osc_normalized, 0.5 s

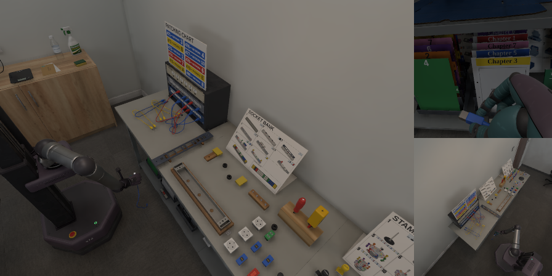R 447 -126 478, 11 66 -74, 99 -17 0, 3, tips 17 33 125, 16 57 126, 7 45 65, -10 43 57, -21 41 52. Base. Camera 324 -1207 1842, 41 58 -70, 83 -56 2

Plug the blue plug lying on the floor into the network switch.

[0.003, 0.000, 0.098, 0.000, 0.000, 0.000, 1.00, -0.011, -0.001, 0.000, 0.000, 0.000, 0.000, 0.000, 0.000, 0.000, 0.000, 0.000, 0.000, 0.000, 0.000, 0.000, 0.000, 0.000, 0.000]
